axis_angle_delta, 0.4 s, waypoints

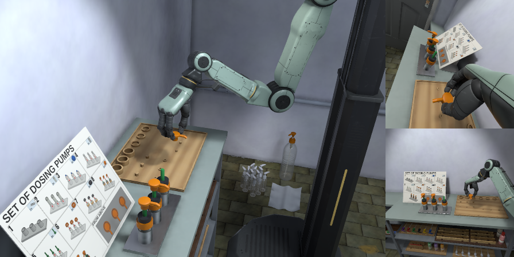R 511 245 157, 0 0 -100, 61 79 0, 26, tips 19 31 149, 31 76 150, 8 77 150, -14 52 67. Camera 267 1446 883, 13 -86 -50, -98 -17 4

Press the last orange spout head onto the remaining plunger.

position: -0.3 14.3 3.5; rotation: 0.55 -0.48 0.68 0.7; gripper: 1.2; thumb: 0.2 1.7 -0.4; index: -0.2 -0.9 -0.3; middle: 0.0 -0.7 -0.3; ring: 0.0 0.0 0.0
